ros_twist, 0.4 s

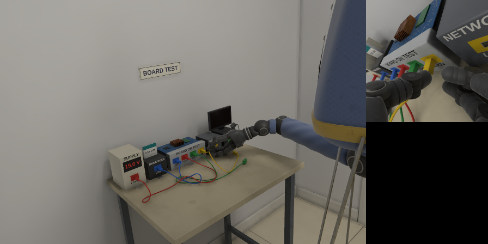R 742 -397 61, 81 46 -35, 4 -65 -76, 13, tips 0 -5 174, 15 27 160, -15 34 180. Base. Camera 53 648 585, 60 -74 -29, -79 -60 -10

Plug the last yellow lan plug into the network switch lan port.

twist: {linear: {x: -0.066, y: -0.027, z: 0.086}, angular: {x: -0.36, y: 0.16, z: -0.04}}
gripper: {position: 0.014}
thumb: {thumb_x: 0.000, thumb_y: 0.000, thumb_z: 0.000}
index: {index_x: 0.000, index_y: 0.000, index_z: 0.000}
middle: {middle_x: 0.000, middle_y: 0.004, middle_z: -0.006}
cmd_vel: {linear: {x: 0.000, y: 0.000}, angular: {z: 0.000}}
